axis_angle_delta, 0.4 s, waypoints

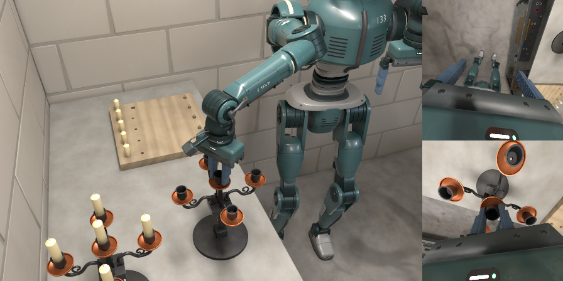R 527 -485 1103, 1 -1 -100, -72 -70 0, 27. L 417 -4 1257, 0 0 -100, 0 -100 0, 110. Base. Camera 1214 -563 1780, -77 7 -63, 10 99 -2

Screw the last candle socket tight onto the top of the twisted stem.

right position: 0.0 0.0 0.1; rotation: 0.00 -0.01 -1.00 51.7; gripper: 0.0
left position: 0.0 0.0 0.0
